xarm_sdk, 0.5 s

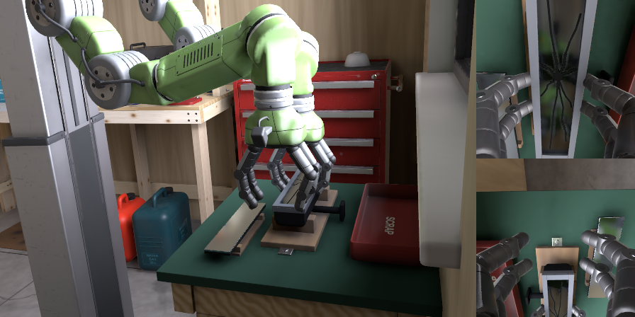R 448 -321 120, 0 0 -100, -99 15 0, 59, tips 18 -38 147, 18 38 147, -18 38 147, -18 -38 147. L 474 -129 74, 0 0 -100, 99 -15 0, 53, tips 18 36 146, 18 -32 146, -18 -33 146, -18 36 146. Base. Camera 531 -1037 405, -19 94 -29, 98 18 -7
right.set_servo_cartesian([448.4, -321.2, 120.4, 179.9, 0.1, -98.6])
right.set_gripper_position(400)
right.move_thumb(18.4, -37.7, 146.5)
right.move_index(18.4, 37.6, 146.8)
right.move_middle(-18.4, 38.0, 146.8)
right.move_ring(-18.4, -37.6, 146.8)
left.set_servo_cartesian([474.2, -129.4, 73.8, 179.9, 0.0, 81.1])
left.set_gripper_position(355)
left.move_thumb(18.4, 36.3, 145.8)
left.move_index(18.4, -32.4, 146.1)
left.move_middle(-18.4, -32.6, 146.0)
left.move_ring(-18.4, 36.1, 146.0)
base.move(0.0, 0.0, 0.0)

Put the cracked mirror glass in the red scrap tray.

right.set_servo_cartesian([447.5, -321.0, 120.9, 180.0, 0.1, -98.6])
right.set_gripper_position(402)
right.move_index(18.4, 37.9, 146.8)
right.move_middle(-18.4, 38.4, 146.8)
right.move_ring(-18.4, -37.9, 146.8)
left.set_servo_cartesian([474.3, -122.5, 106.3, 179.9, 0.0, 81.1])
left.set_gripper_position(255)
left.move_thumb(18.4, -4.9, 128.9)
left.move_index(18.4, 21.8, 115.1)
left.move_middle(-18.4, 21.4, 114.9)
left.move_ring(-18.4, -20.7, 115.7)
